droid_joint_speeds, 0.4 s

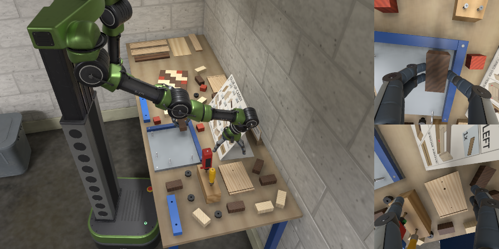R joints -9 50 26 6 -116 10, 638 -122 138, 0 0 -100, 100 0 0, 126, tips 0 -75 146, 12 74 147, -12 74 147. L joints -27 -17 112 -29 -65 -133, 390 120 90, 0 1 -100, 97 26 0, 34, tips 0 25 144, 12 -26 146, -12 -26 146. Torso joints 803. Base. Camera 452 -1193 1345, -2 72 -69, 100 3 0

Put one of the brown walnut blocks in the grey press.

[0.00, 0.00, -0.01, 0.00, 0.00, 0.00, 0.00, 0.000, 0.000, 0.000, 0.000, 0.000, 0.000, 0.000, 0.000, 0.000, 0.02, 0.00, -0.04, 0.03, 0.05, -0.01, 0.85, 0.000, 0.000, 0.000, 0.000, -0.002, 0.001, 0.000, -0.002, 0.001, 0.000, 0.000, 0.000, 0.000]
